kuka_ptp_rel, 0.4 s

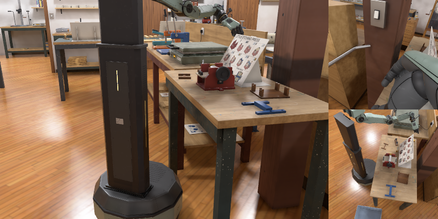R joints 24 61 34 -45 -85 121, 741 -471 1112, 35 -35 -87, -71 -71 0, 29, tips 19 23 149, 19 89 150, 8 52 89, -14 48 79. Torso joints 758. Base. Camera -1486 -824 1300, 87 37 -32, 39 -92 0

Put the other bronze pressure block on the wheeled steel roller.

PTP_REL {A1 0.00, A2 0.23, A3 0.62, A4 0.05, A5 -0.61, A6 -0.61}
GRIP(28.7)
SET_torso({t1 -25.8})
